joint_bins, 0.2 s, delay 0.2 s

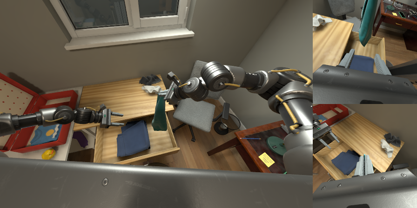R joints 80 29 -83 125 -54 -35 98, 501 -6 571, 45 60 -66, 89 -40 23, 4. L joints 53 67 -95 111 -16 11 47, 423 247 390, 23 -78 -59, -96 -28 0, 59. Torso joints 941. Base. Head 3 54. Camera 123 4 1002, 58 3 -81, 5 -100 0

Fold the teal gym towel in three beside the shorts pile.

130 130 129 125 128 143 105 14 125 124 129 122 133 134 127 137 128 128 128 128 128 128
